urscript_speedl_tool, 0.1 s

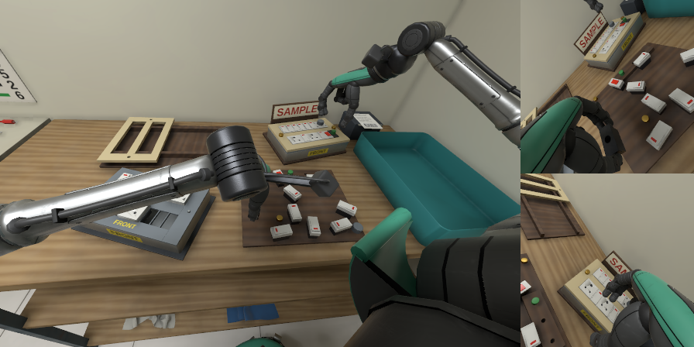R 218 244 500, 0 100 -1, -57 1 82, 55, tips 15 12 125, 24 82 125, 7 82 125, -10 40 66, -21 39 60. L 18 336 263, 1 100 0, -15 0 -99, 41, tips 15 -19 124, 23 -75 125, 6 -75 125, -10 -41 58, -22 -40 53. Base. Head -35 37. Camera 436, 6 68 73, 100 -8 0

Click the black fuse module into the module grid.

speedl(in_tool([0.000, 0.000, 0.000, 0.00, 0.00, 0.00]), a=5) # right
rq_move(108) # right
set_thumb([0.000, 0.000, 0.000]) # right
set_index([0.000, 0.000, 0.000]) # right
set_middle([0.000, 0.000, 0.000]) # right
set_ring([0.000, 0.000, 0.000]) # right
set_little([0.000, 0.000, 0.000]) # right
speedl(in_tool([-0.132, -0.052, -0.011, 0.01, -0.01, 0.05]), a=5) # left
rq_move(187) # left
set_thumb([0.000, 0.000, 0.000]) # left
set_index([0.000, 0.000, 0.000]) # left
set_middle([0.000, 0.000, 0.000]) # left
set_ring([0.000, 0.000, 0.000]) # left
set_little([0.000, 0.000, 0.000]) # left
set_base([0.000, 0.000, 0.00])
set_head([0.00, 0.00])
